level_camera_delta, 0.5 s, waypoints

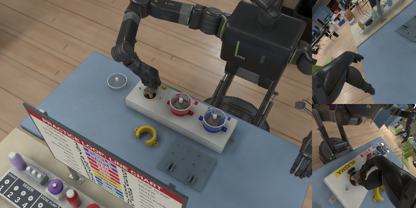R -27 1075 886, 0 100 0, 98 0 -20, 19, tips 16 28 124, 24 62 125, 6 64 125, -10 43 56, -22 42 51. L 516 1020 493, 0 100 0, 53 0 85, 96, tips 15 12 123, 21 -106 124, 4 -106 125, -13 -107 122, -28 -104 102. Base. Camera 1200, 0 81 59, 100 0 0

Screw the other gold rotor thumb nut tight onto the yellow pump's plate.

R501506497500500500485t502512497i499494498m500495498r500499500l501499501 L500500500 B500500500
